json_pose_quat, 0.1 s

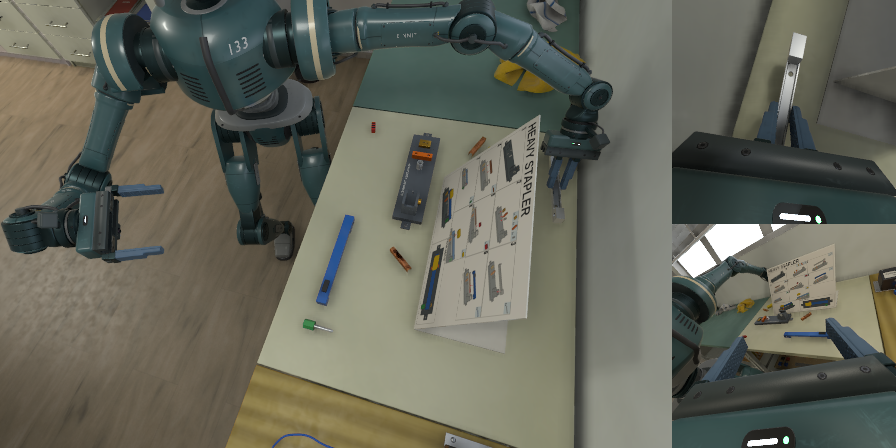R 460 -94 303, -14 97 -20, 98 11 -16, 110. L 306 758 57, 50 -14 -85, -25 -97 1, 18. Base. Camera 800 290 851, -48 -8 -88, 3 99 -11
{"right": {"position": [0.460, -0.094, 0.303], "rotation": [0.509, -0.552, -0.545, -0.373], "gripper": 0.110}, "left": {"position": [0.306, 0.758, 0.057], "rotation": [0.038, 0.956, -0.119, 0.267], "gripper": 0.018}, "base": [0.000, 0.000, 0.000]}

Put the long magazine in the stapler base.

{"left": {"position": [0.300, 0.758, 0.061], "rotation": [0.033, 0.957, -0.116, 0.265], "gripper": 0.008}}
